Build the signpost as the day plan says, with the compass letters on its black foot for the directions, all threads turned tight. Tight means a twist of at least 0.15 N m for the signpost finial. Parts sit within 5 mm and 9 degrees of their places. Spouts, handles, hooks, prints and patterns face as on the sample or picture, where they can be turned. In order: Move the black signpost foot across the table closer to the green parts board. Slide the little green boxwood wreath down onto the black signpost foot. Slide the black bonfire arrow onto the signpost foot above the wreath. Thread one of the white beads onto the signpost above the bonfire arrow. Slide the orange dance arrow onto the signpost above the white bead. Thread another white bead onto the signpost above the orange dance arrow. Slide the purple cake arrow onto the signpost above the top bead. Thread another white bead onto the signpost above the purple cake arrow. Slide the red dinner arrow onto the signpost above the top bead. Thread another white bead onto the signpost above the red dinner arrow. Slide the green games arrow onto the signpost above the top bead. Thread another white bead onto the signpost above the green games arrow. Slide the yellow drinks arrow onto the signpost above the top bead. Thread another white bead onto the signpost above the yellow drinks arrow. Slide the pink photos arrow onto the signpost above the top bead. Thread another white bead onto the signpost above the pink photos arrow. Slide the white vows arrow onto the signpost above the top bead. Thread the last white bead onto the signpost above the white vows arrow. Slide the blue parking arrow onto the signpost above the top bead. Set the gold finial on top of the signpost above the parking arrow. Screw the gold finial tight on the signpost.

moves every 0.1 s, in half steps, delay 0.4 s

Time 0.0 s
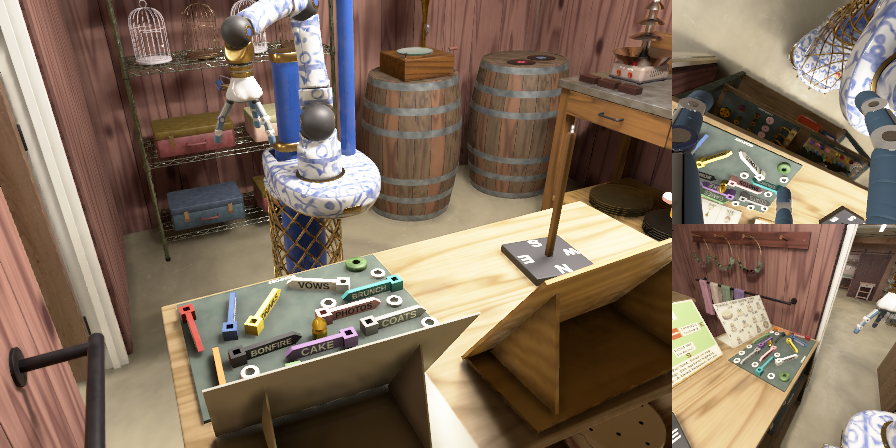C529 R440607573500600499592500539142t500418647i571541647m429541647e475537647

hold
R500494500
R500480500e500482500
R500464500e500464500
R500452500e500454500
R500452500e500456500
R500458500e500458500
R500472500e499462498
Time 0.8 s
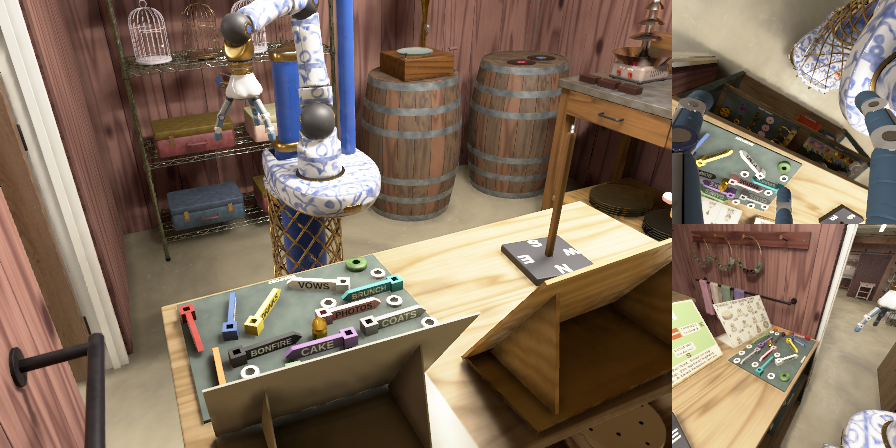C529 R440603573500600499592500539142t500418647i571541647m429541647e475534647

hold
hold
hold
hold
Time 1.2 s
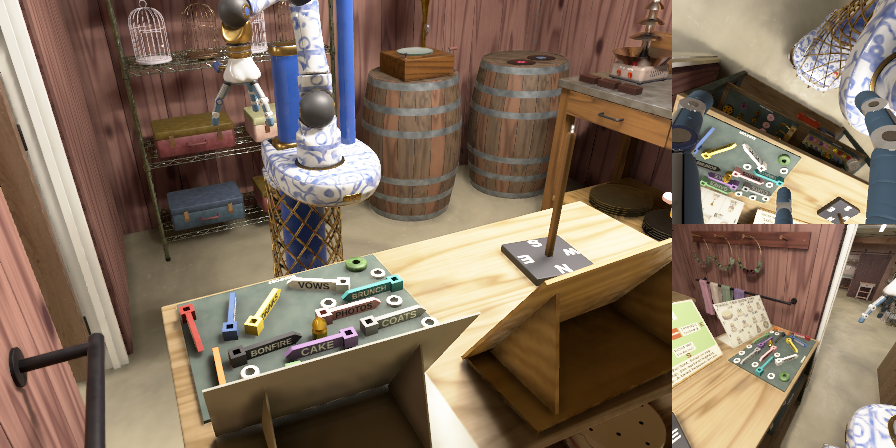C529 R440594573500600499592500539142t500418647i571541647m429541647e474525647

hold
B501499500
B507496500
B516490500
B527484500
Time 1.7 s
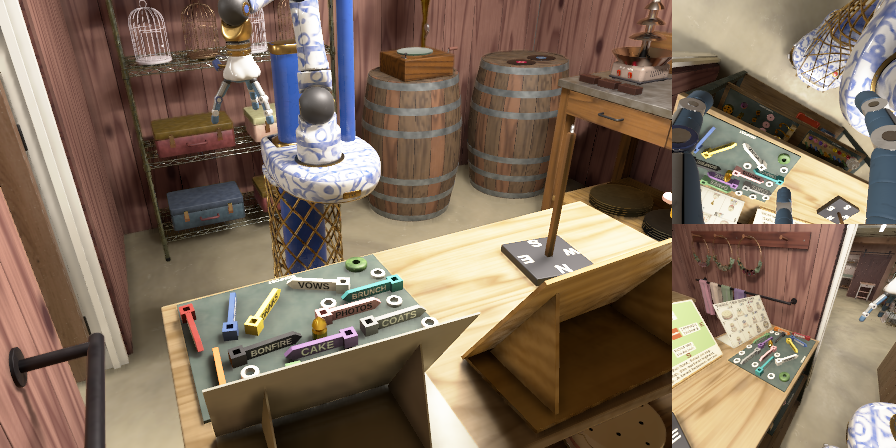C529 R440594573500600499592500539142t500418647i571541647m429541647e474524647

B535479500
B541475500
B544473501
B546472501
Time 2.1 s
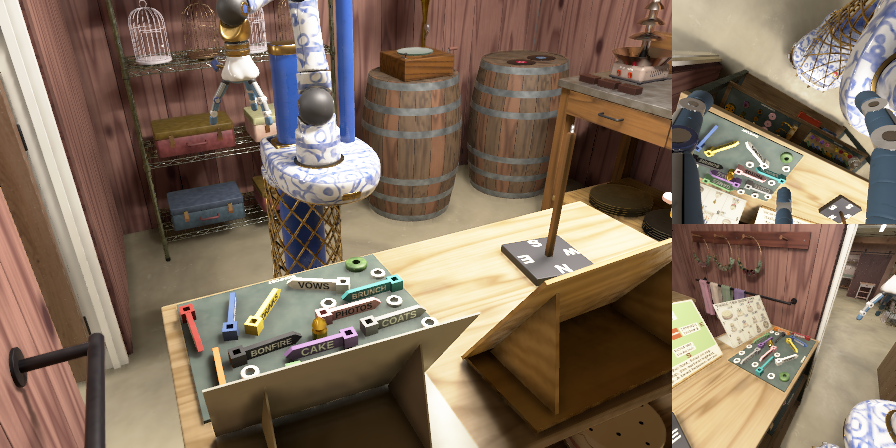C529 R439594567500600499592500539142t500418647i571541647m429541647e473525640

B546472500
B544473500
B538477500
B532481500
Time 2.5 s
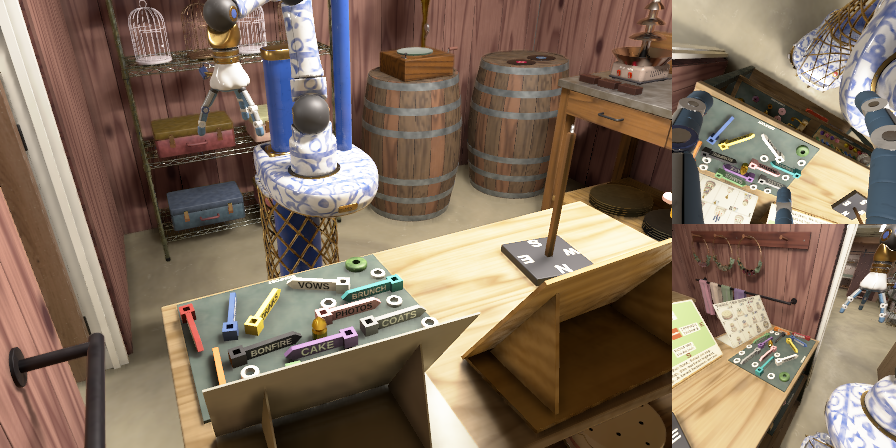C529 R436594546500600499592500539142t500418647i571541647m429541647e470524619

B523486500
B513492500
hold
hold
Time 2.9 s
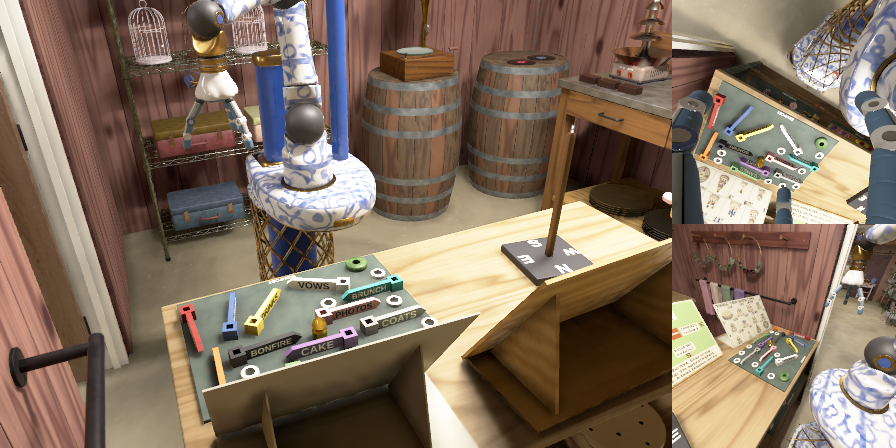C529 R433594527500600499592500539142t500418647i571541647m429541647e467524600

hold
hold
R536498499497492500500t500502500i498499500m502499500
R575494500495484497500t500508500i493496500m507496500
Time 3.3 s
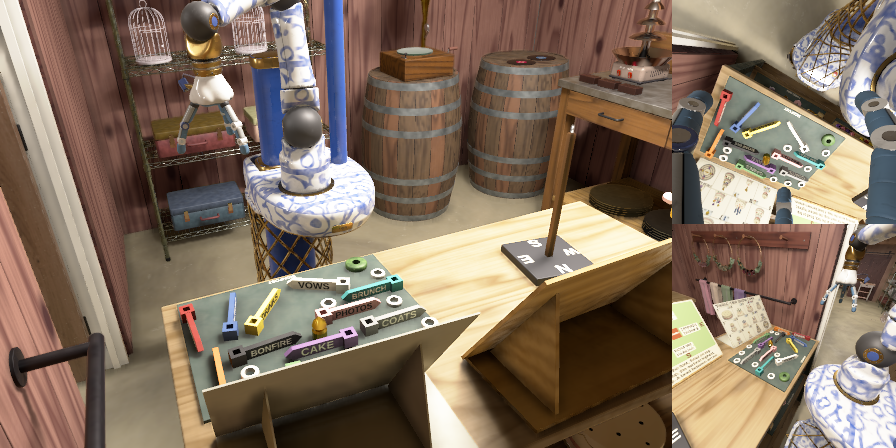C529 R432594523500600499592500539142t500418647i571541647m429541647e467524597

R602492501493480495500t500512500i490494500m510494500
R611492499493478495500t500511500i491495500m509495500
R614492500492476494500t500508500i491495500m509495500
R618490501492474494500t500506500i491495500m509495500
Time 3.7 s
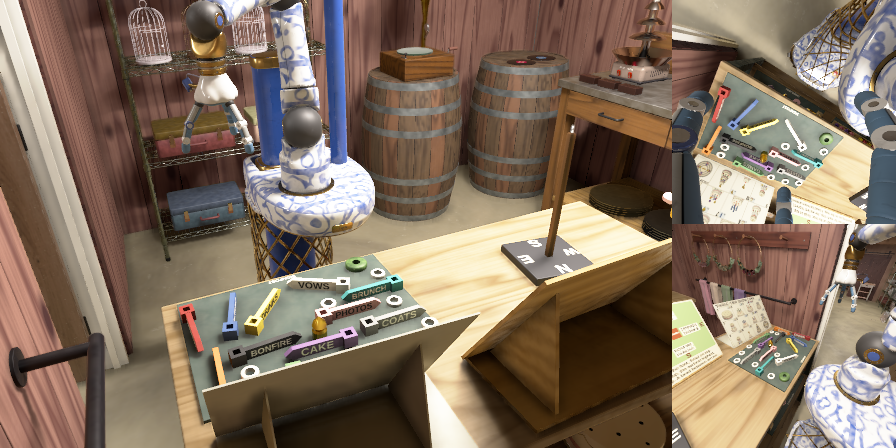C529 R440594523501600497590501544141t500421647i568539647m432539647e466525601

R618492501494476492500t500505500i491495500m509495500
R619492500494476492500t500505500i491495500m509495500
R617492500494476492500t500507500i491495500m509495500
R617490500492476491500t500508500i491494500m509495500
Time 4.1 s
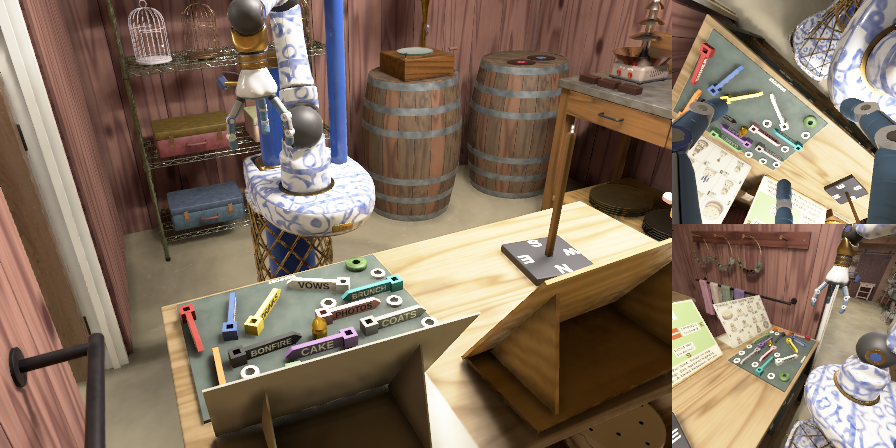C529 R463592523504600492582501558114t500434647i556532647m444532647e464527609

R618490499494474489500t500508500i490494500m510494500
R620492497494474489500t500508500i490494500m510494500
R618492499495476491500t500508500i490494500m510494500
R618492499495476491500t500508500i495497500m505497500
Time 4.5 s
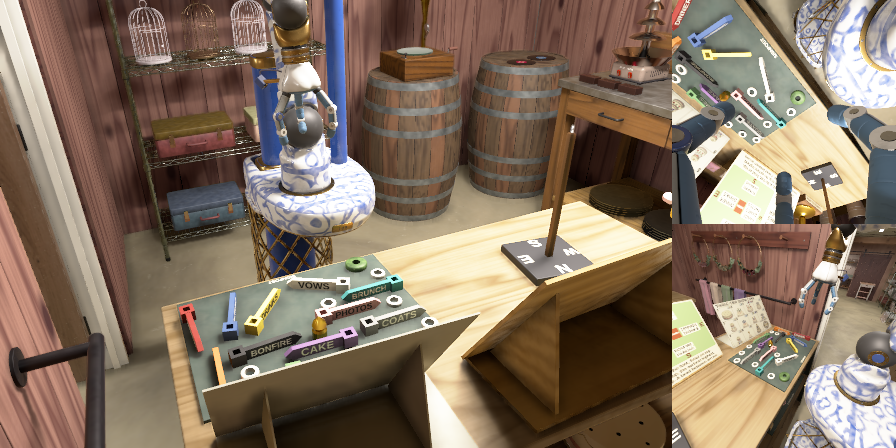C529 R487591524509599489571501571092t500442647i545526647m455526647e462528609

R617492500494476489500t500510500i496498500m504498500
R618492499494476489500t500501499i497499499m503499499
R618494499497476490500t500509498i486492496m514492496
R618494499497476490500t500503500i499500500m501499500
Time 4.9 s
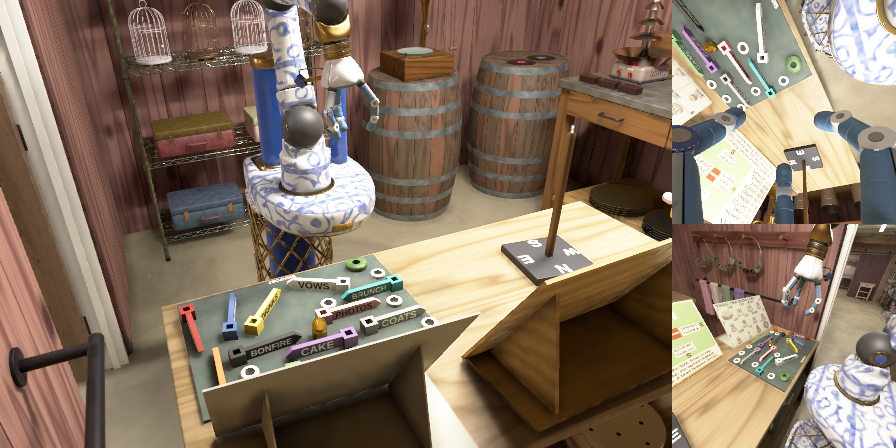C529 R511589524516598488557501582069t500452647i534519647m466520647e463526603

R621494499495474488500t500504501
R618494499495474488500t500502501
R618496499497476490500
R618496499497476490500
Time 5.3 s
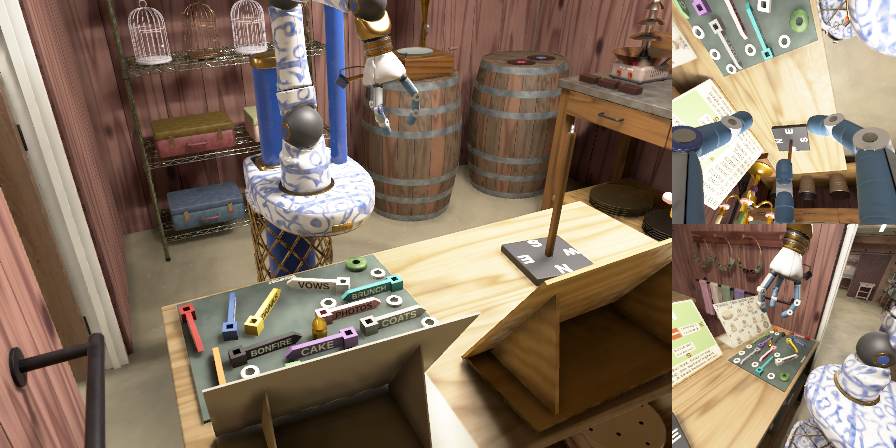C529 R536587524524596488542500591051t500461646i526515645m474515645e468524593

R618496499498476488500
R618496499498476488500
R620498497498476488500
R620498497498476488500
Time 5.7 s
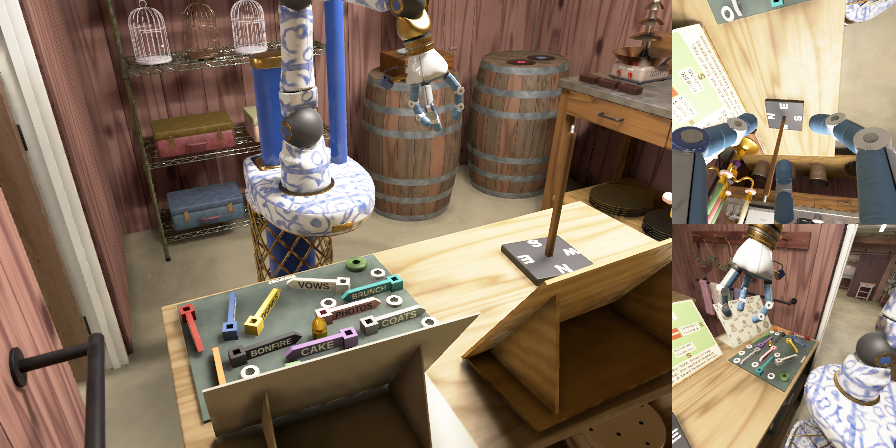C529 R560586525531595491526500597058t500462647i531519647m469518647e478524582

R618500499498476488500
R618500499498474488500
R617502497498476488500
R617504497501476489500
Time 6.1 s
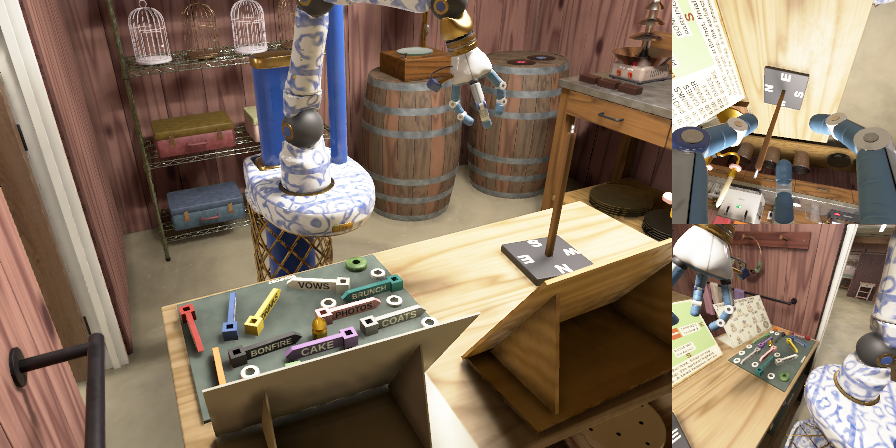C529 R584585525539592497509500600058t500463647i531519647m469518647e491527570

R618504499501476489500
R614506497501478489500
R592506499500482490500
R565506501499486493500
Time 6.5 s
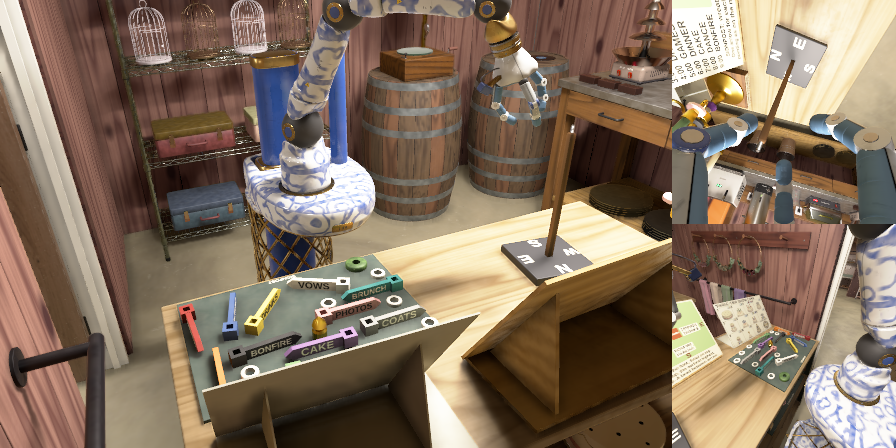C529 R608585525544590504491500600058t500463647i532519647m469518647e508535558

R534502500
R513502497500498497500
hold
R499500498
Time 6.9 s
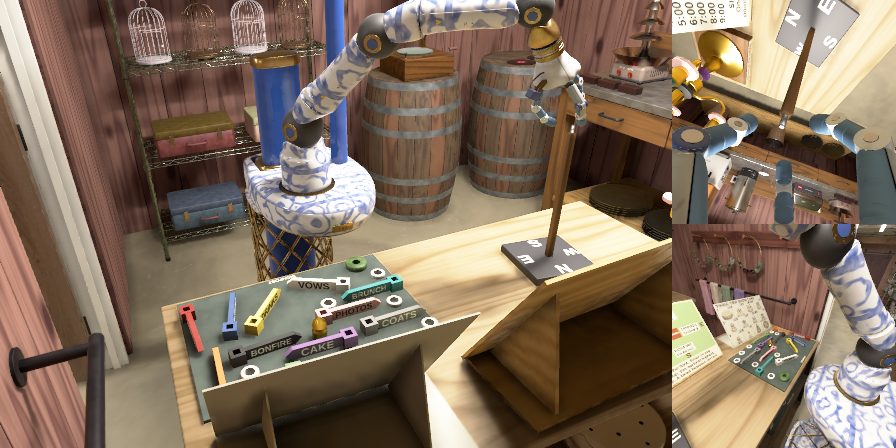C529 R627586526548587511478500598058t500463647i532519647m469518647e525550551

Ri491495500m508495500
Ri490494500m510494500
hold
hold
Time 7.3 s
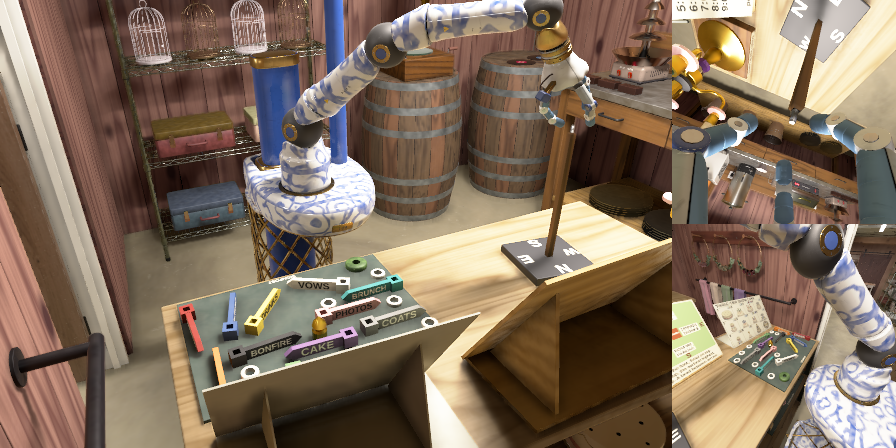C529 R629586525549587511477500597058t500463647i532519647m469518647e526551550

hold
hold
hold
hold
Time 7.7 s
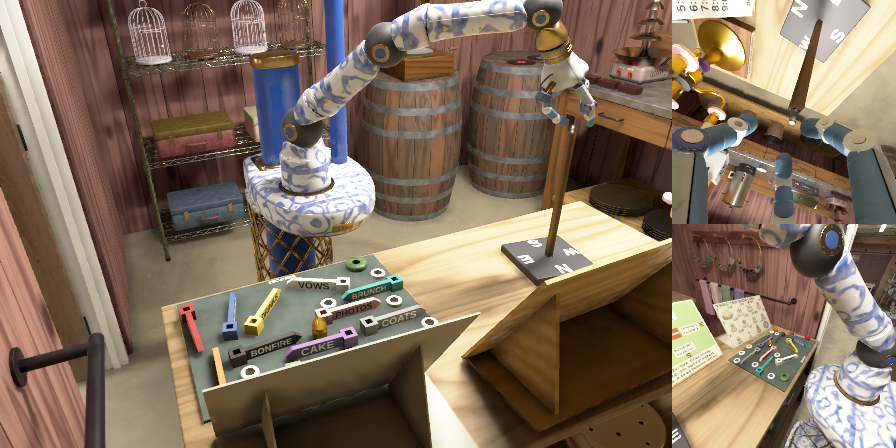C529 R629586525549586511477500597043t500463647i522513647m478512647e526551550

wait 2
R491520508502498499500t500506500i495497500m505497500
R486544514
R486558511t500506500i495497500m505497500
R494560505t500506500i495497500m505497500
R500560500t500506500i495497500m505497500
R500550500t500506500i495497500m505497500
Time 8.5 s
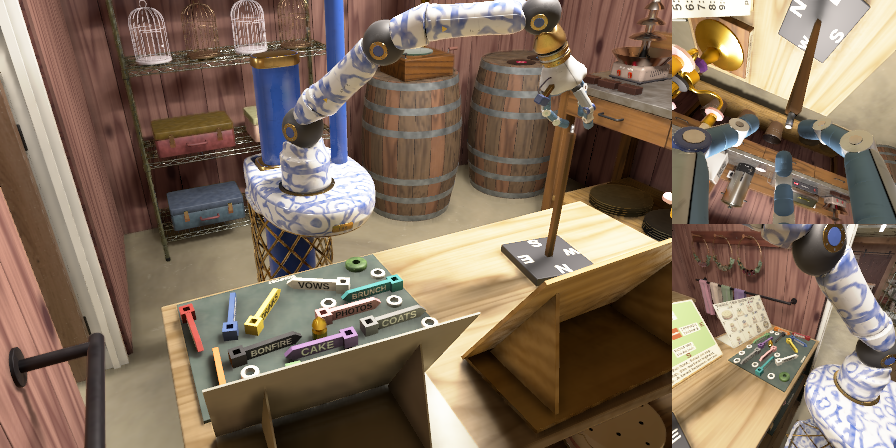C529 R628591527549586512476500597035t500467647i518511647m482510647e523548551

R500530500t500506500i495497500m505497500
Rt500506500i495497500m505497500
Rt500506499i495497499m506497499
Rt500501499i495497499m506497499
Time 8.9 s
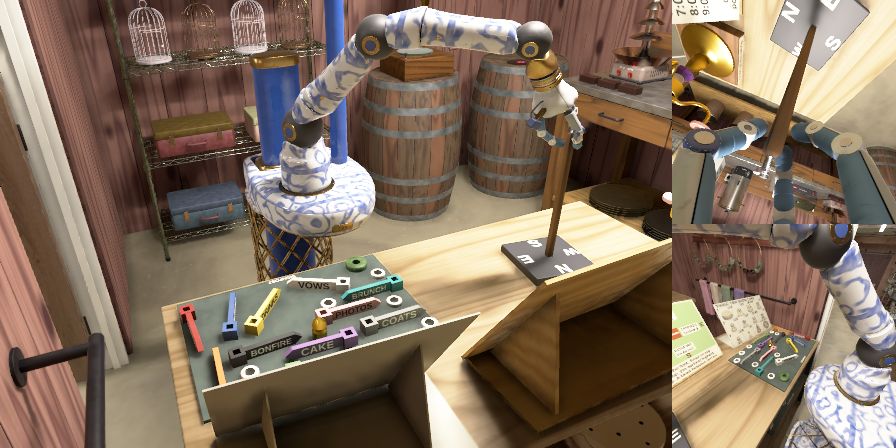C529 R627603528549586512476500597022t500474647i513508647m487507647e521547550

R498500501i495497499m505497499
Rt500508497i492495495m507496495
Rt500521491i479487484m521488484
Rt500531483i469482469m532482469
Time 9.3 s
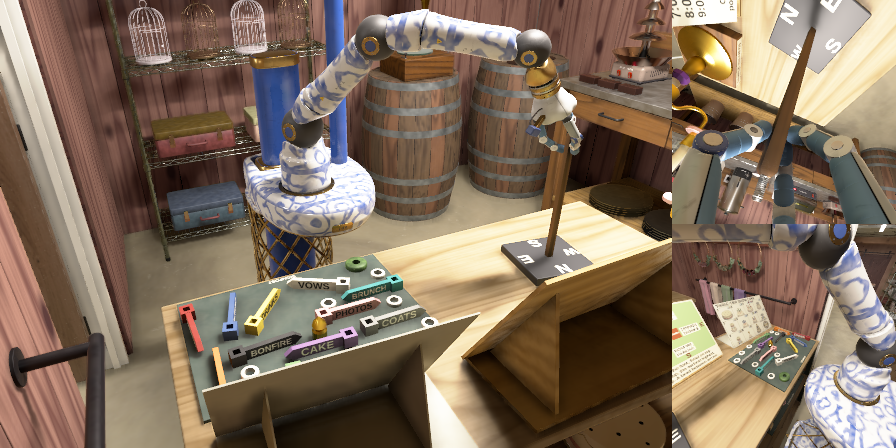C529 R627604527549586512476500597011t500478647i508505647m493504647e521547550

Rt500532481i467480466m534481466
hold
hold
R497490503i468481468
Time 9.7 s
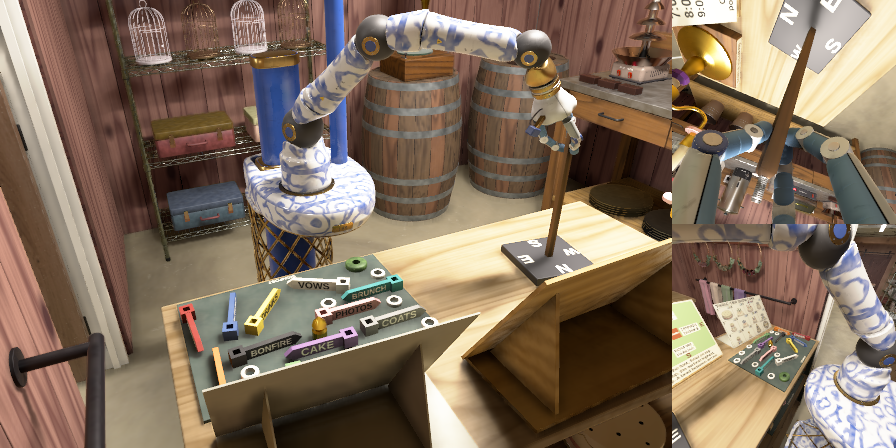C529 R627605527549586512476500597006t500480646i505504645m495503646e521547550

R496484501
R493480501
R488476502
R482470500
R473466499
R463462496500502497500
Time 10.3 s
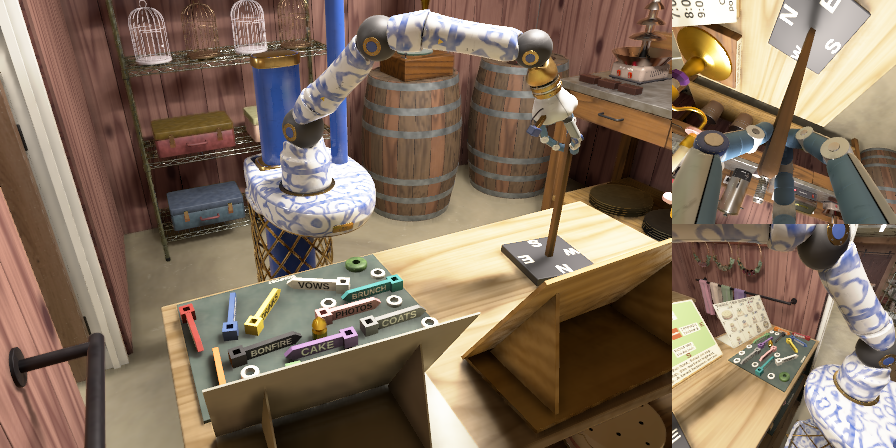C529 R627604527549587512476499597005t500480646i505504645m495503646e521547550

R455464496
R445456493499502498500
R437460493497502500500i467481467
R427470493499504498500
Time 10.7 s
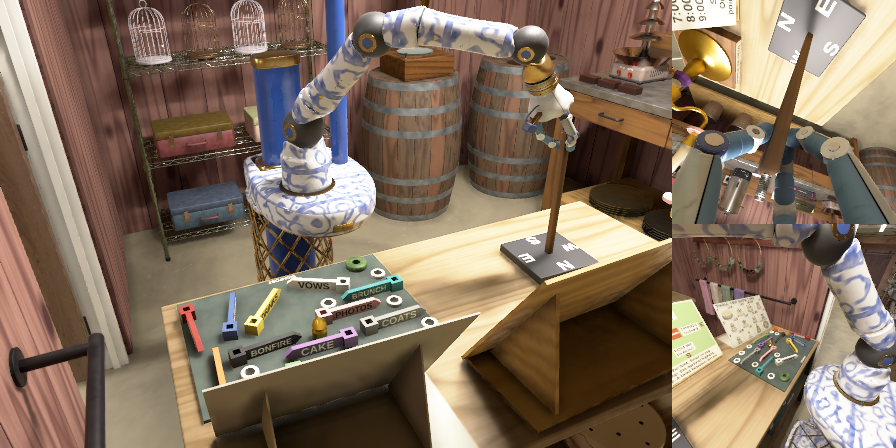C529 R623601527549586513477499597005t500480646i505504646m496503646e517544550

R423480491499504498500
R416484489500504500500
R409484490498504501500
R403490489498504501500
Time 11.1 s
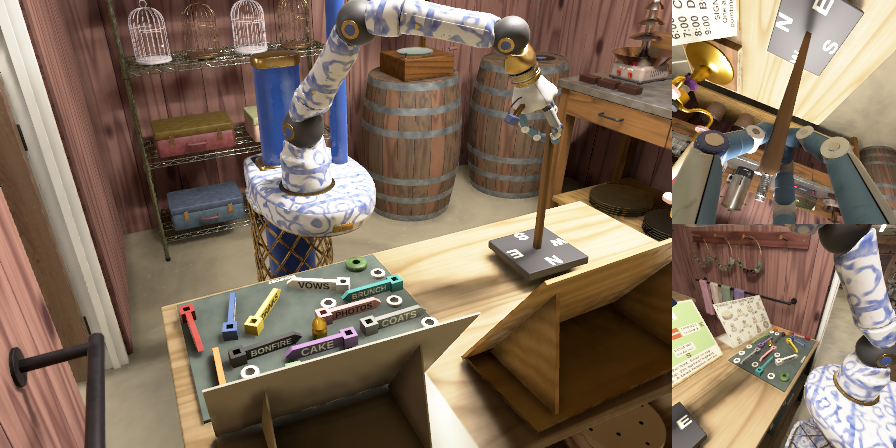C529 R612597525550586511479499598005t500480646i506504646m496503645e507537553

R405492488499504498500
R409496490500504500500
R414496490498504501500
R421498490
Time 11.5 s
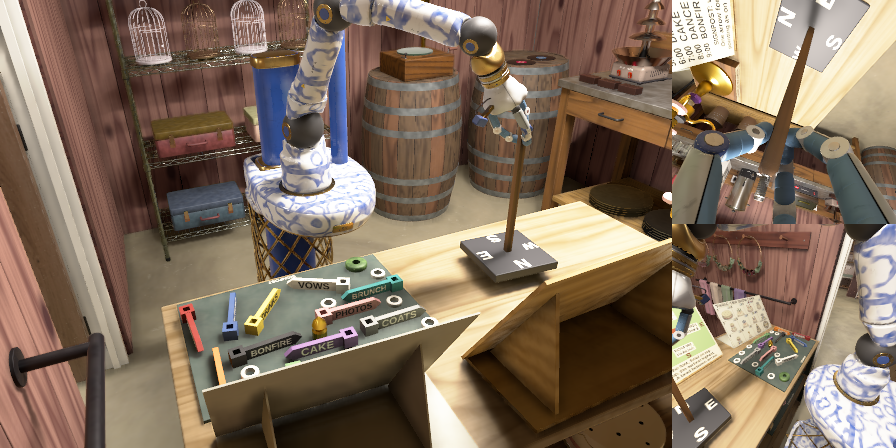C529 R594597522550586509482500598005t500480646i505504645m496503645e495530559

R428498492498502501500
R437498493500502500500
R447498495499502498500
R455498496499502498500
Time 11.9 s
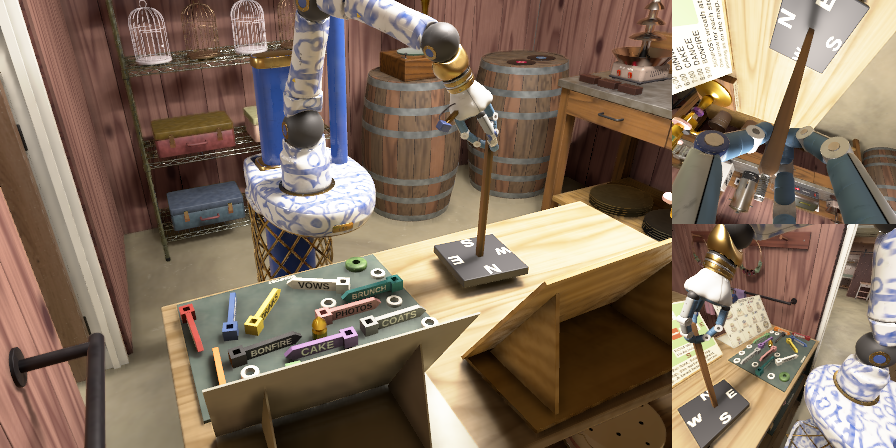C529 R578599520550586508485500599005t500480646i505504646m496503645e486526566

R462496498498502501500
R469494497
R479492499
R486490499
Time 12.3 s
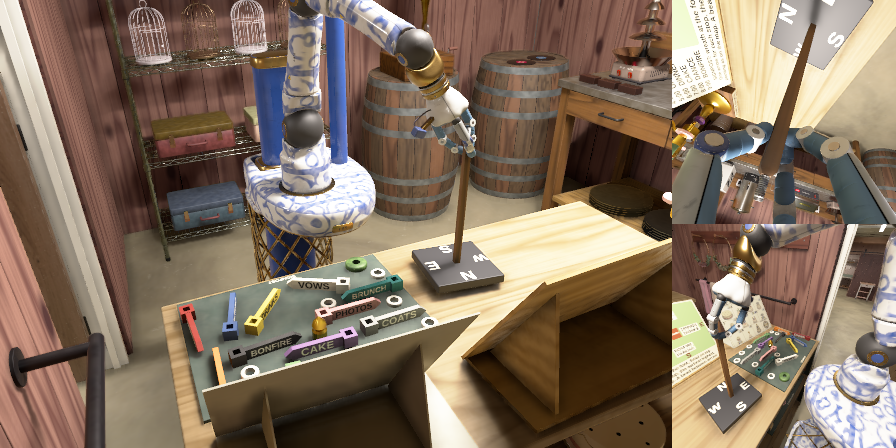C529 R567602518550586507486500599005t500480646i506504646m496503645e482525571

R490490500
R493492501
R496498501
R496498501
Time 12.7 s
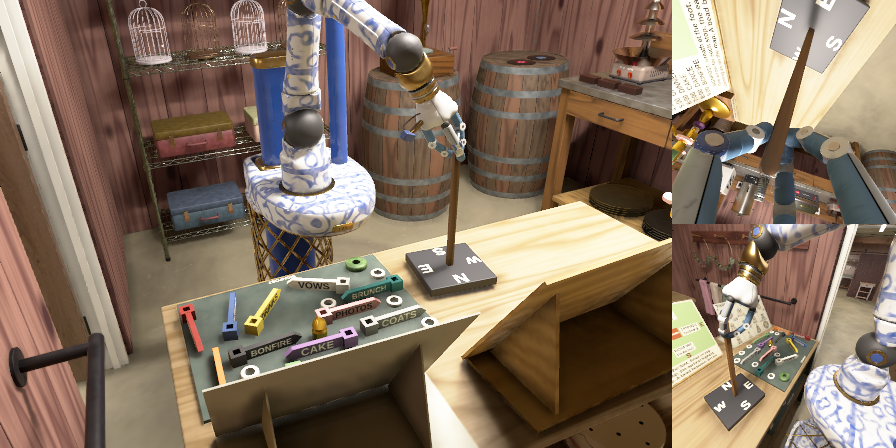C529 R563603518550587507487500599005t500480646i505504646m496503645e481525572

R496496501
R494496502499502498500
Rt500531481
hold
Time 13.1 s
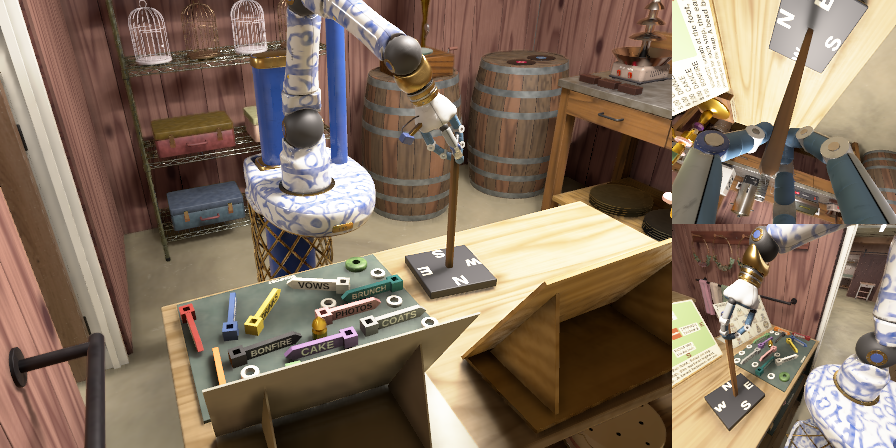C529 R563604517550587507487500599005t500480646i505504645m496503645e481525572

R493496504
hold
hold
R496488501
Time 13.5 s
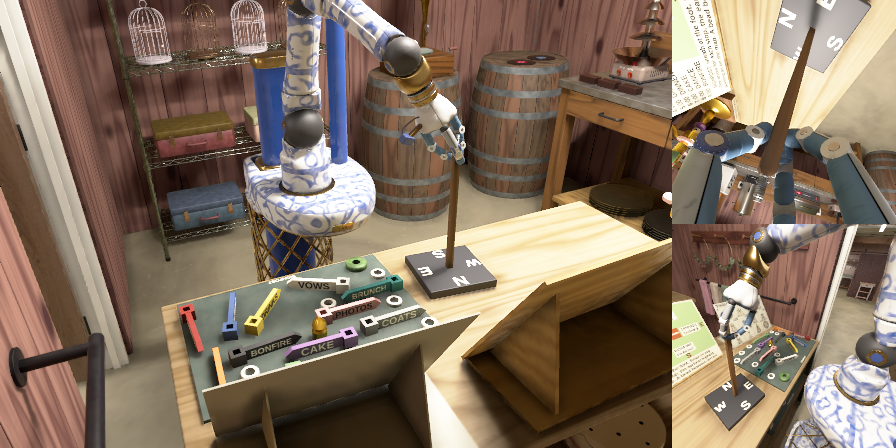C529 R563605517550586506487501599005t500480646i505504645m495503645e481525572

hold
R496488501499500498500
hold
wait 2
Ri468481468m532481467
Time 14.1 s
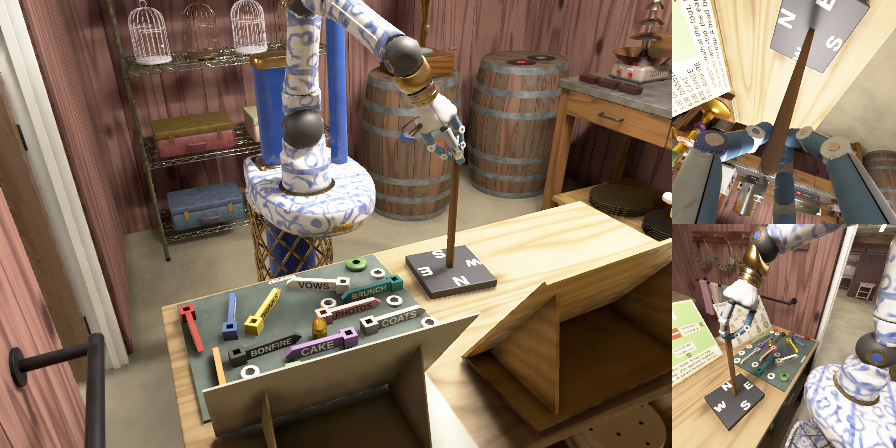C529 R563604517550586506487500599005t500480646i505504645m496503645e481525572

Ri469481468m531481467
Ri470481467m530481467
R498498501500500500500t500525486i475484476m525484475
Rt500510495i492493492m508493492
Rt500499500i504500500m496500500
Rt500499500i505501501m495500500
Rt500499500i506501501m495501501
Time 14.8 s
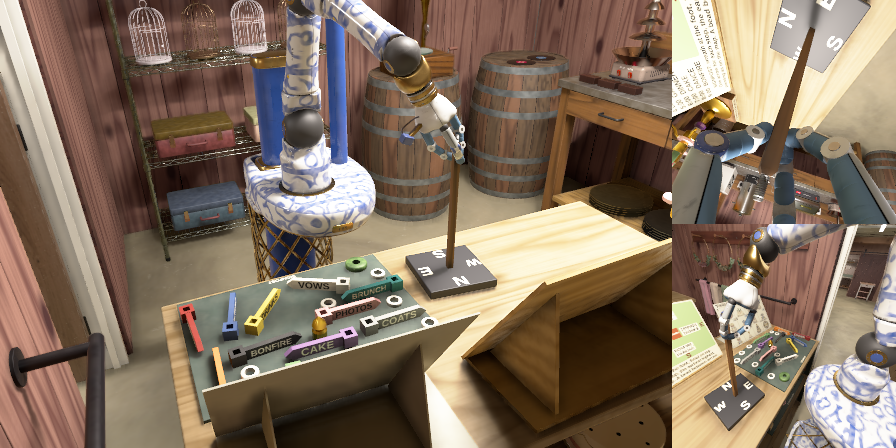C529 R563605517550586506487500599005t500480646i505504645m495503645e481525572

Rt500499499i504501501m498501500
Rt500497499i505503500m496502499
Rt500490499i513508501m486509500
Rt500484500i517511501m482511501
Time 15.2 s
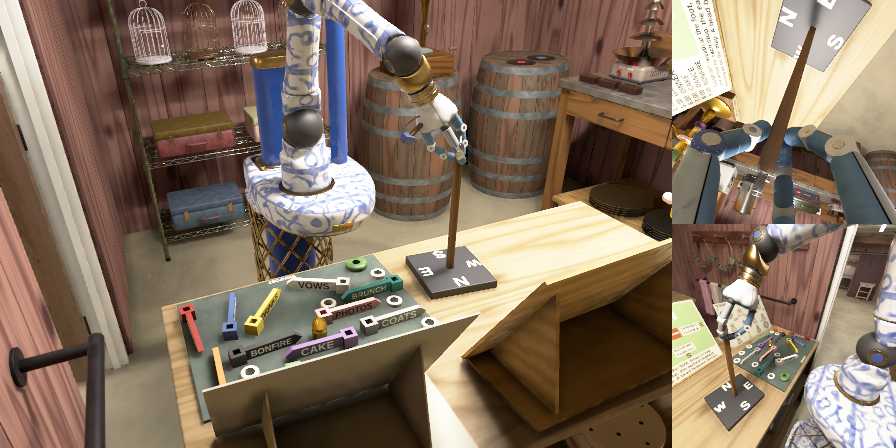C529 R563604517551586506487501599014t500477647i510504645m490505646e481525572

Rt500485500i517511501m482511501
Rt500493500
Rt500499500
Rt500503500m498501500
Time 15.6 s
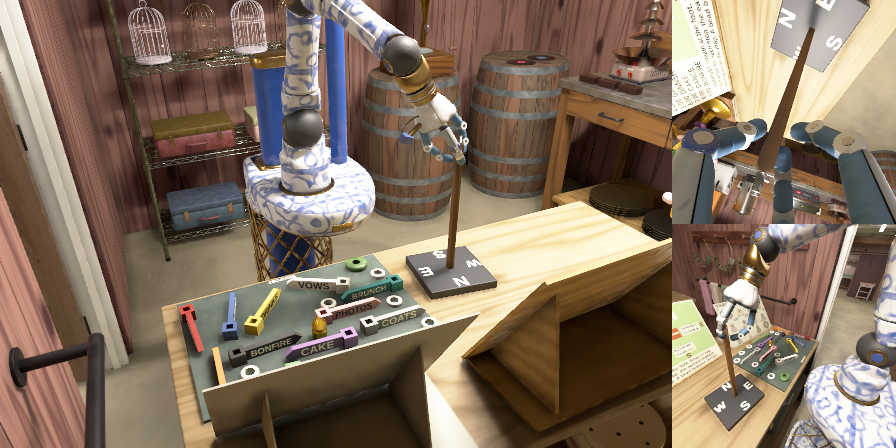C529 R563604517550586506487500599038t500467646i521511646m479511646e481525572

Rt500504500
R498498501i499500500m501500500
R498486501t500502500i499500500
R500468503
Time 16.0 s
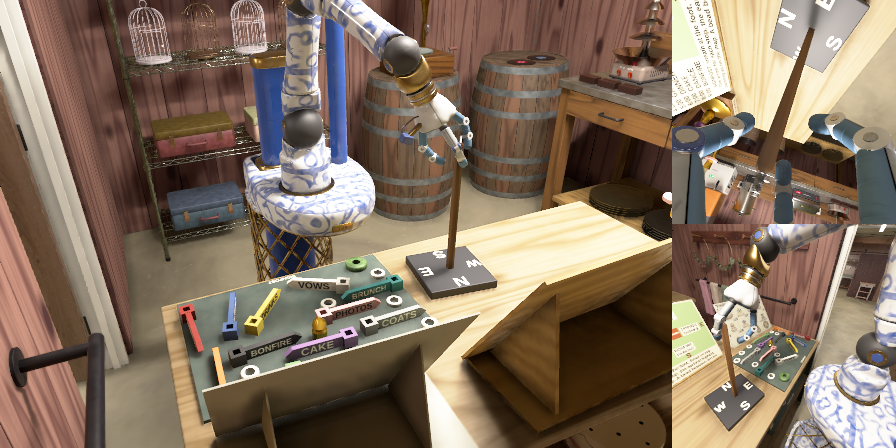C529 R563604517550586506487500599059t500460646i532518647m468518647e481525572

R500444503
R497428503501502502500
R478448502505516509500
R458486503511536517500
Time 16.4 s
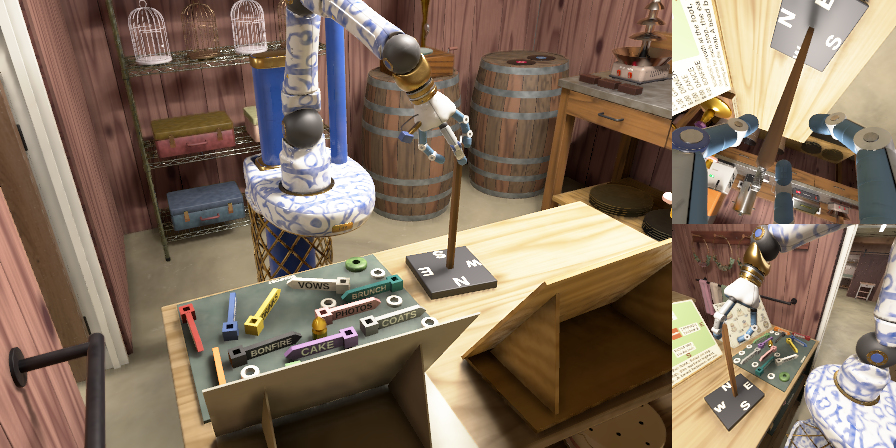C529 R563601517550586506488500599057t500464646i531518647m469518647e481524573

R444534505515554521500
R441570504515566524500
R443590503512572527500
R444596505509576526500
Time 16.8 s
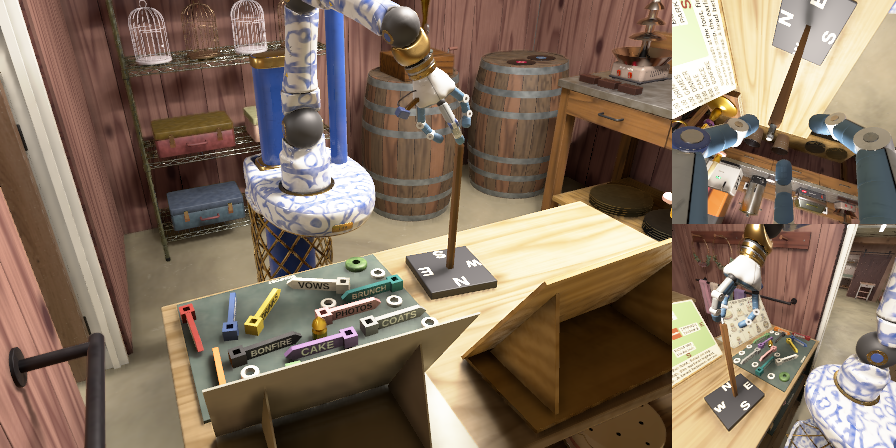C529 R558592518546589503500496600056t500464646i531518647m469518647e479524578

R447596505506576523500
R449596504501576520500
R449596504497578518500
R449598504494578515500
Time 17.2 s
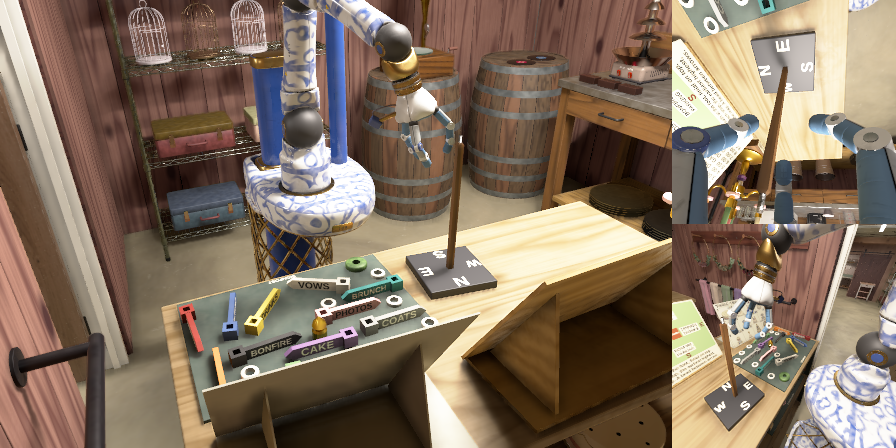C529 R546609518529596493549492587056t500464646i531518647m469518647e478524582

R450598502490578513500
R453598503486578511500
R451600504482578510500
R453600503477578506500
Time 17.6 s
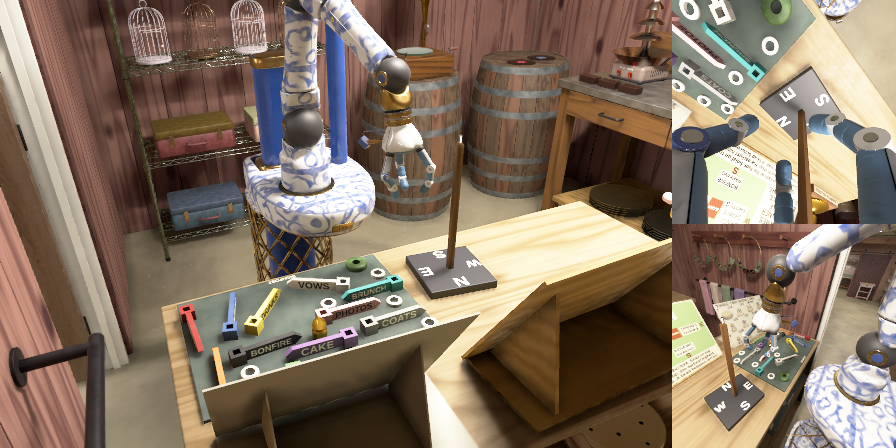C529 R534630519509598481588501548056t500464646i531518647m469518647e480524578

R454598501473576504500
R454596501470572504500
R462580501473558502500
R472558500477544501500e568540462
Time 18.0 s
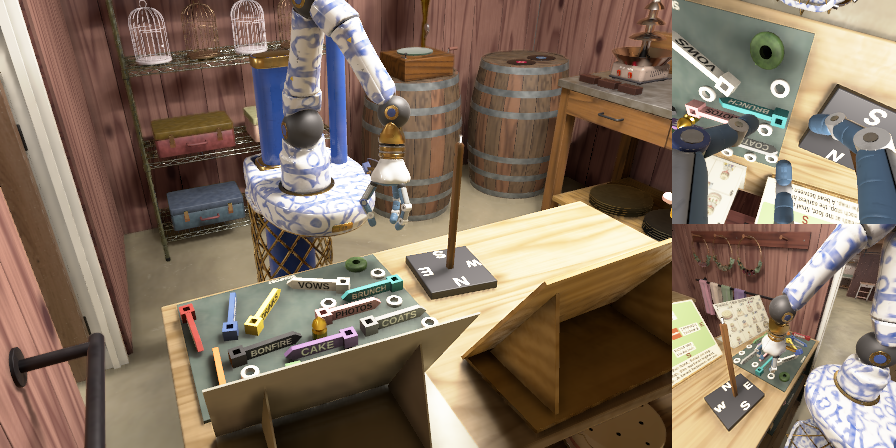C529 R524650519490595471600509495056t500464646i531518647m469518647e488527565

R484532500486524499500
R494512499494510499500
hold
hold
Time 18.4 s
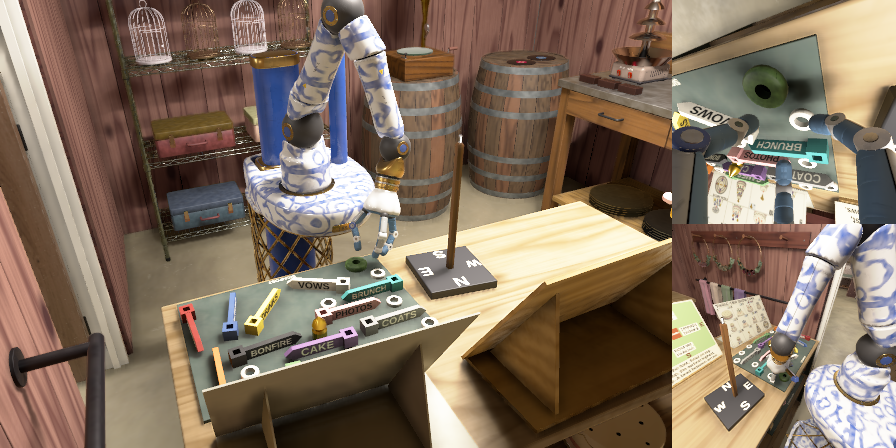C529 R516667519475589462588505453056t500464646i531518647m469518647e505536554

Rt500489500i494496500m496503500
Rt500473500i492495503
Rt500476500i491495502
Rt500483500i489494500m498501500
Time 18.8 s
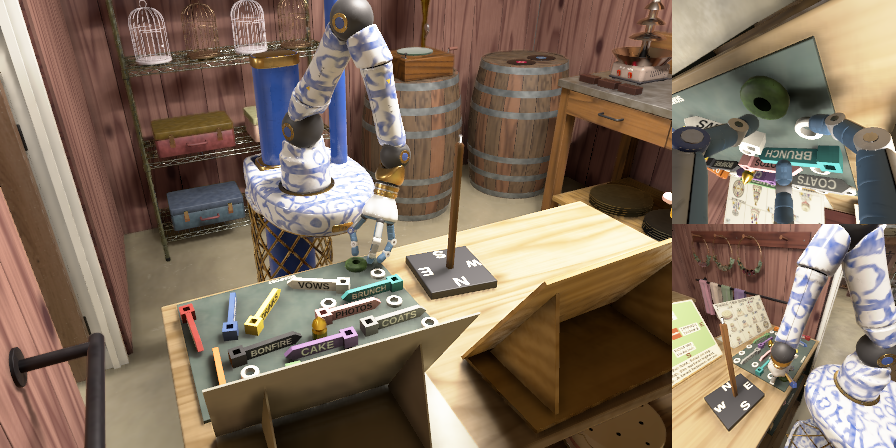C529 R515669519473588461586504449056t500464646i531518647m469518647e507537553

Rt500490500i486492497
Rt500492500i486492496
Rt500492500i486492495
Rt500492500i489494496
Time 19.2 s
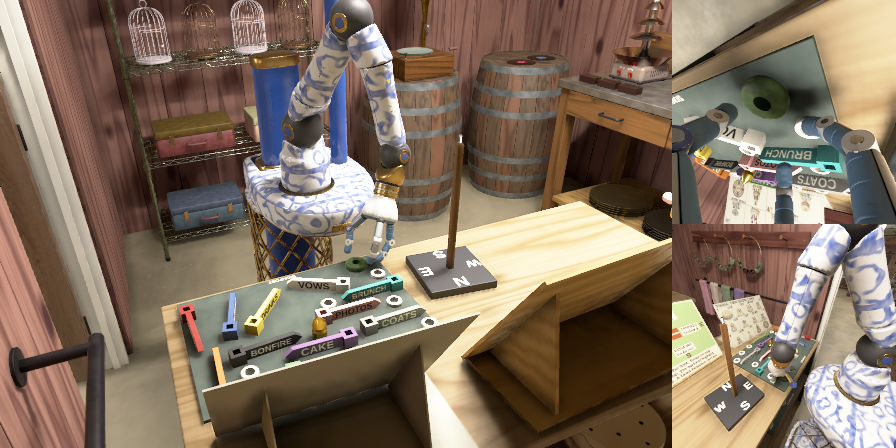C529 R515669519473588461586504449069t500438647i522513649m465520647e507537553

Rt500493500
hold
hold
hold
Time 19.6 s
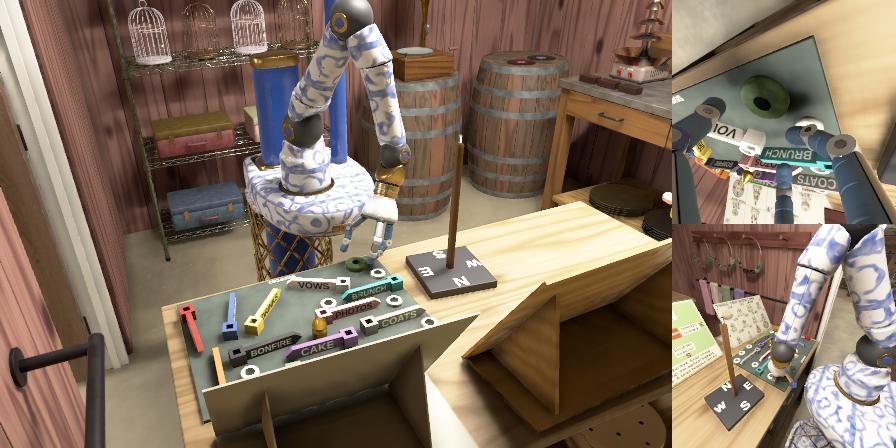C529 R515669519473588461586504449064t500427647i506503644m465521647e507537553

R500522500t500497499
R500542500501500502500
R500544500
R497532500t500499500
R498516501
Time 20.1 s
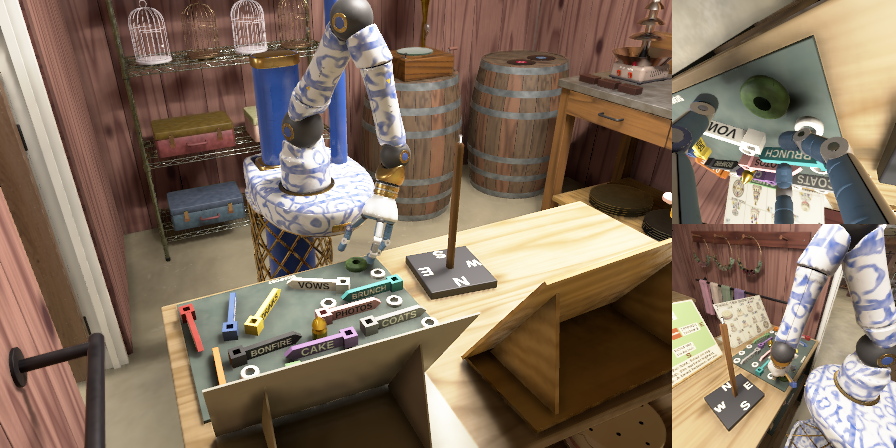C529 R515669519473588461586504449065t500423647i502502643m465521647e508538552

hold
hold
hold
Rt500506501
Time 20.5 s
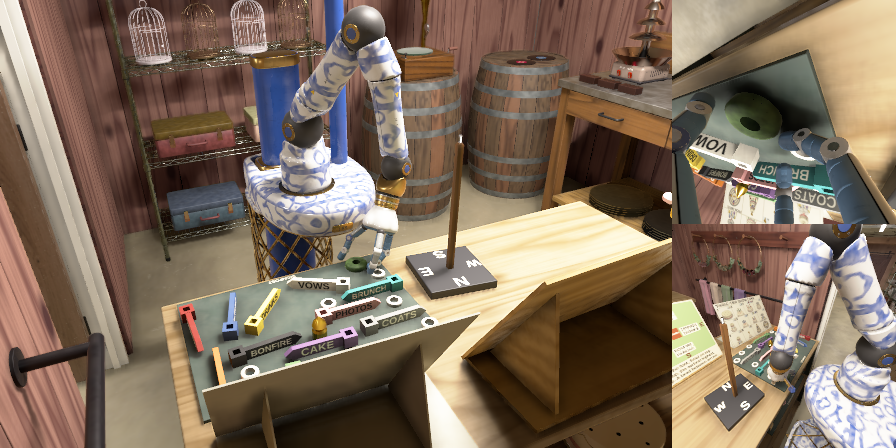C529 R515677519472588462586505449067t500420646i502502643m465521647e514543548

Rt500507501
Rt500507501
Rt500507501
Rt500507500
Rt500506500
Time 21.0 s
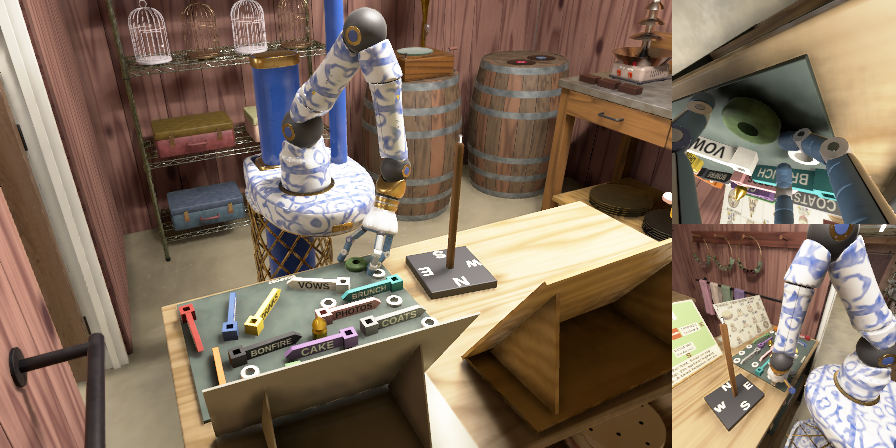C529 R515678519473588462586505449064t500423647i502502643m465521647e514543548

Rt500506500
Rt500508500i500499500
Rt500509500i501498500
Rt500510500i501496500
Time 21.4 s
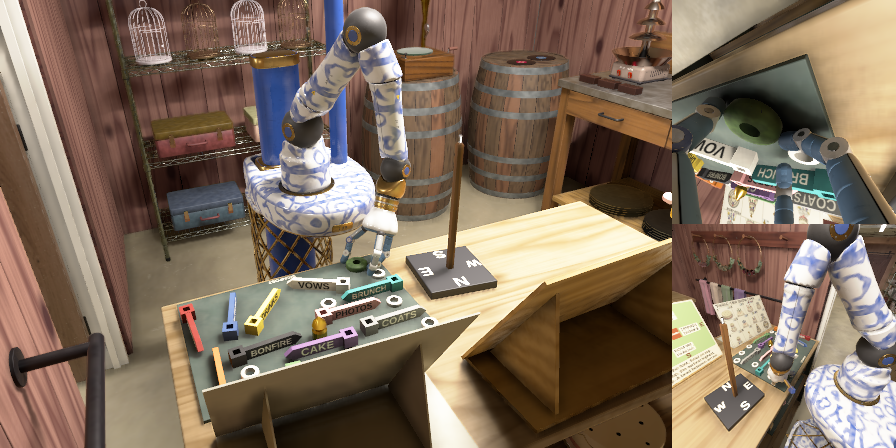C529 R515678519473588462586505449059t500432647i502502643m465521647e514543548

Rt500510499i501494499
Rt500511500i500493499
Rt500512500i499493498
Rt500512500i498492497
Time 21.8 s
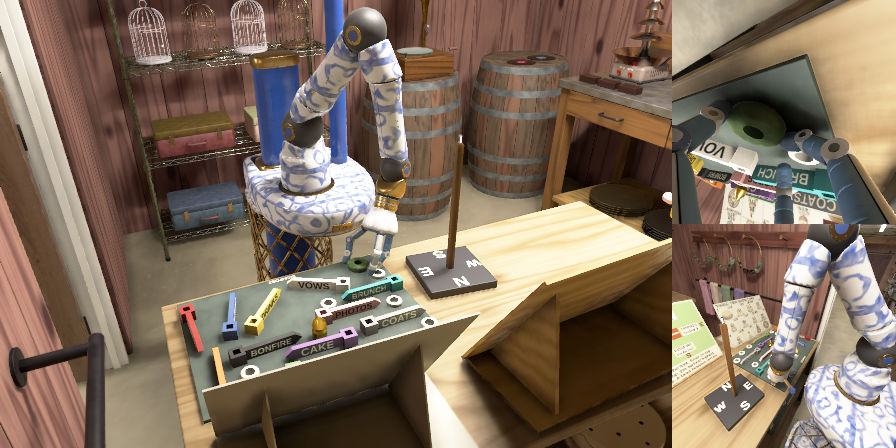C529 R515678519473588462586505449056t500437647i502504643m465521647e514543548

R500498497i497492496
R500494497
R500486500t500510501i497491496
R498466501t500509501i497491496
